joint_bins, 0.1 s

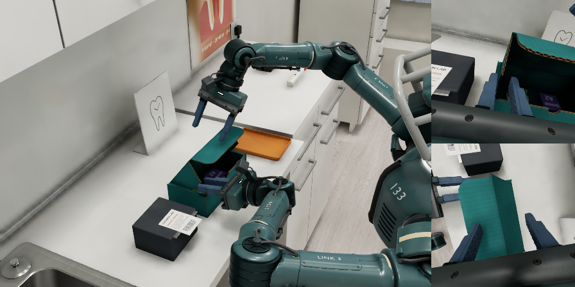R joints 118 29 -97 73 -70 78 -38, 583 -110 202, 31 28 -91, 95 -17 27, 70. L joints 97 20 -105 112 11 -78 102, 563 -12 99, 96 -18 -21, -18 -98 -1, 20. Torso joints 272. Base. Camera 189 895 867, 30 -78 -55, -94 -33 -4

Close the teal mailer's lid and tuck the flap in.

128 128 128 128 128 128 128 161 126 127 127 121 123 134 128 47 128 128 128 128
